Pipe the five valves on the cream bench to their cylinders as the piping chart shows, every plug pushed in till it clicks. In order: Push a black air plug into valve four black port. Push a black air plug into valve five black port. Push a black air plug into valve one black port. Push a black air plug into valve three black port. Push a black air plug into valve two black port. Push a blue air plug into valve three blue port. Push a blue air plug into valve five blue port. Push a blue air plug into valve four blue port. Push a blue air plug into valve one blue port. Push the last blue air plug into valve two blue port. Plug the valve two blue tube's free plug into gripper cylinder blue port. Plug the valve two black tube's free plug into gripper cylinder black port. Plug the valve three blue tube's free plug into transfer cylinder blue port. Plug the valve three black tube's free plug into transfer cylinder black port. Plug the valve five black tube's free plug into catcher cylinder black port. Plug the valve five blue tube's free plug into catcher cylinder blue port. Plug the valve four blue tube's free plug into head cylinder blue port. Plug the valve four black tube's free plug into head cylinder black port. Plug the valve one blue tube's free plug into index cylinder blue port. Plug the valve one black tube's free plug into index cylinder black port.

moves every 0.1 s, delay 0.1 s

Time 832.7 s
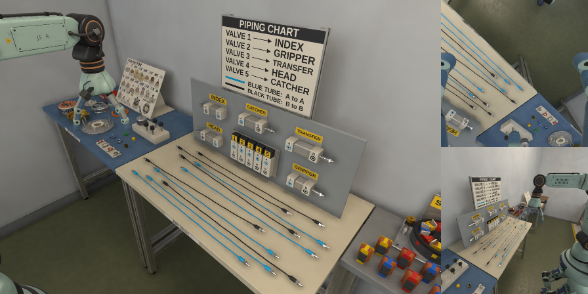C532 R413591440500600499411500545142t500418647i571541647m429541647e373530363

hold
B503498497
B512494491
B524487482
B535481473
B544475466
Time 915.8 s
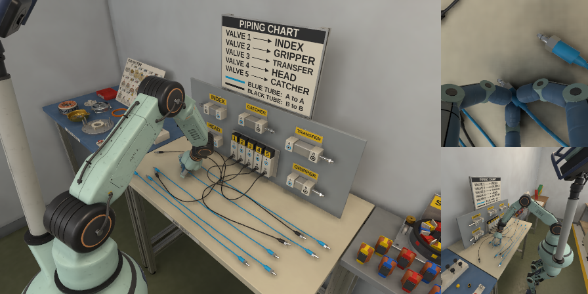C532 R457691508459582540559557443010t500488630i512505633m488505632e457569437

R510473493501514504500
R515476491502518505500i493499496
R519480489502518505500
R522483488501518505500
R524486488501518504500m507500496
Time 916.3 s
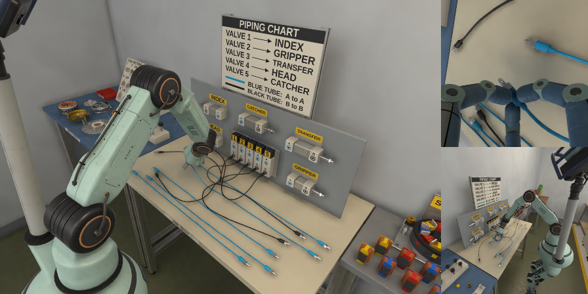C532 R464678504466578552539562432010t500488631i512505633m488505632e456559428

R525489488502518504500
R525490488502518505500
R525491487501518505500
R526490487501518504500
R525491487501518504500t500499501
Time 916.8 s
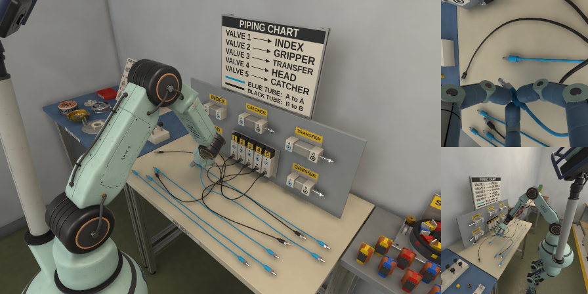C532 R478671498479574564508566426010t500488631i512505633m488505632e458553420

R526491488502518504500
R526491488502518504500
R525490488501518505500
R525490487501518505500m508500495
R526491487502518504500
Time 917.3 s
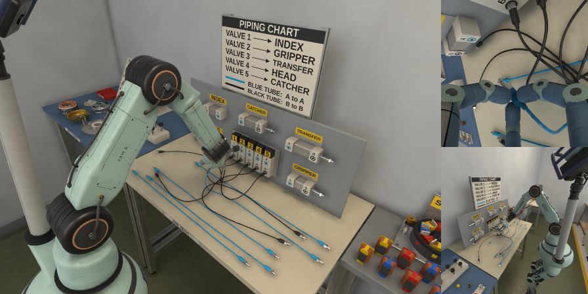C532 R492666491496571570477568430010t500487632i512505633m488505632e459550413

R526491489502518504500
R526491490501518504500i492499495
R528493492501519504500m508499495
R528495497502519504500
R528499503502518505500
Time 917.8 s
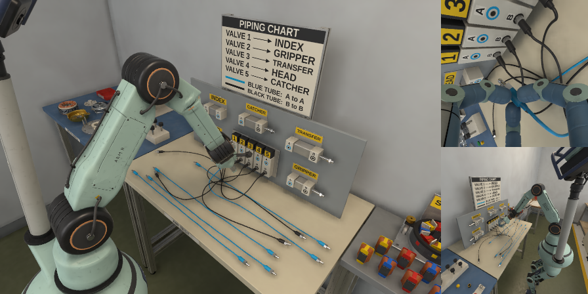C532 R507661486514570570450566444010t500487632i512505633m488505632e459547409

R526503509501517504500
R522506513501513503500
R517507515501509502500
R510505510
hold
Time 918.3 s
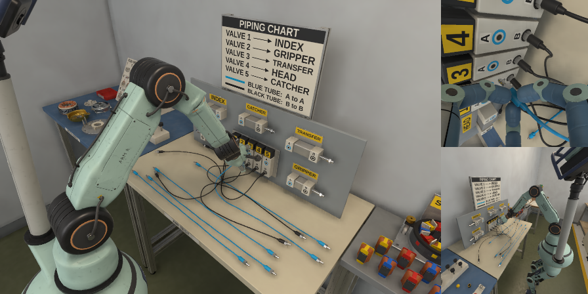C532 R520663490527570566433563462010t500487632i512505633m488505632e462551413

hold
hold
hold
hold
R503501503499498500500i491499494m510498493
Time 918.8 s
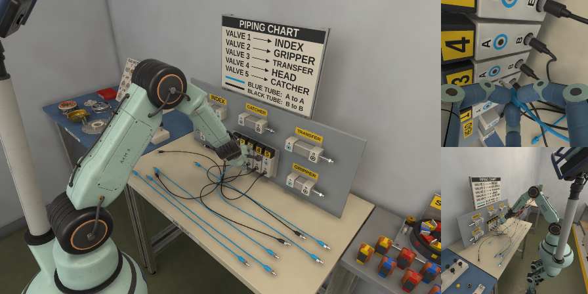C532 R521664491528569566432563463010t500487632i512505633m488505632e462552414

R506503506498496501500t500501500i490499494
R507502506
R506501504
R504500504
R504500505501500500500
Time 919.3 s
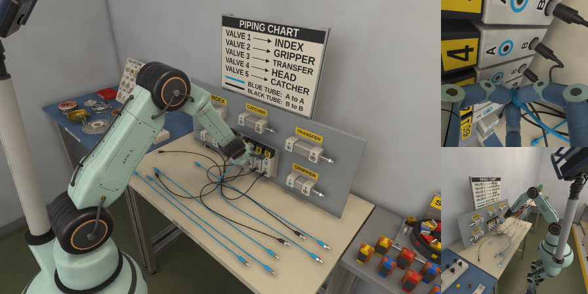C532 R524665493525571566433562459010t500487632i512506632m487505632e464554415

R504499505504502497500
R503500504507504493500t500500501
R504500504509505491500
R505500504509505491500
R505500503t500503497i493495495m508497496
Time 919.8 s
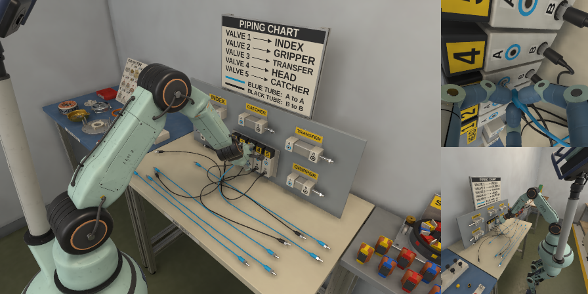C532 R525664496534562570437570468010t500488632i511507632m487506632e465556416

R503500503502501498500
hold
R502499502
R502499502
R500500500
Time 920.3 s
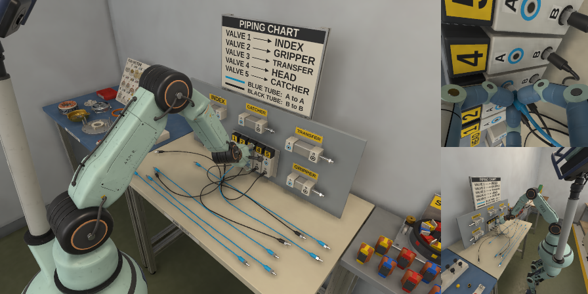C532 R526664496538558572439574473008t500490629i511506632m488506632e465557417

hold
hold
hold
hold
hold
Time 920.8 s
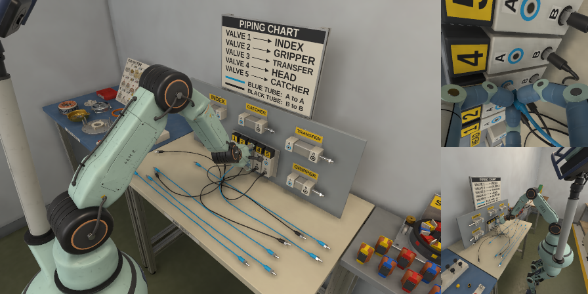C532 R526664496538557572439575473008t500490629i511505632m488505632e465557417

hold
hold
Ri494498496m506498496
Ri497499499m502499499
Rt500499500i501500500m499500500
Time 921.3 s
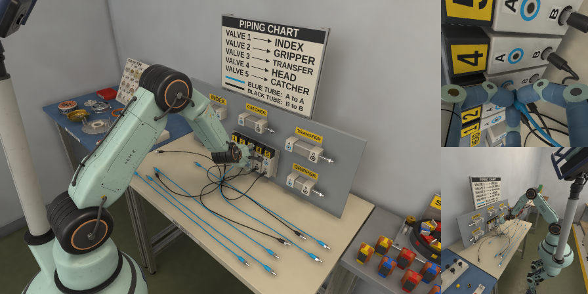C532 R526664496538557572439575473008t500490629i512505632m488505632e465556417

Rt500497500i503502500m497502500
Rt500495500i504502500m497503500
R500501500i503502500
Rt500497501
Rt500497502i501502500
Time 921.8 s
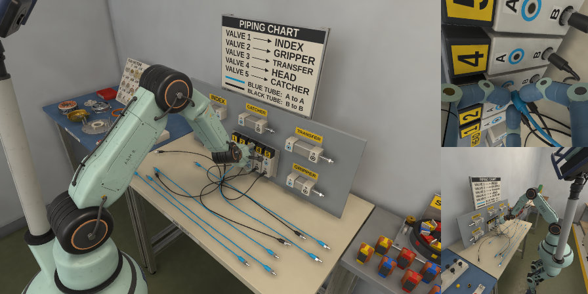C532 R526664496538557572439575473016t500486629i515507632m485507632e465557417

Rt500497502m500501500
R499500500502501498500t500497502
R498501499505503495500
R497502498507504493500
R496502497508505491500
